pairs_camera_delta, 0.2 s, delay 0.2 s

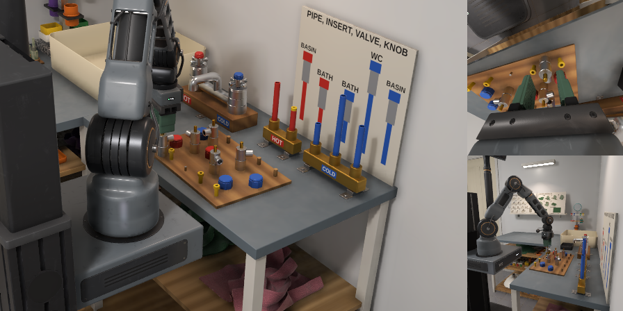R -174 -79 1806, -5 87 48, -48 -44 75, 39. Base. Camera 1667, 5 -87 -48

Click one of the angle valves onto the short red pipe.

position x=-1 y=+30 z=+16 rotation rx=+0.3 ry=-2.8 rz=-1.5 | base forward=+0 left=+0 turn_left=+0.0
